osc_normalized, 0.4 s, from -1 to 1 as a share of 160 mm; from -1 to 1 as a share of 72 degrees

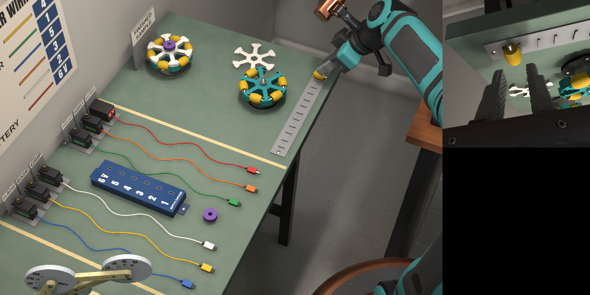R 501 -282 53, 56 13 -82, -22 98 0, 25. Camera -41 738 1164, 41 -47 -78, -78 -63 -2

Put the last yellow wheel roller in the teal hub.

[0.050, 0.003, -0.045, 0.000, 0.000, 0.000, 0.39]
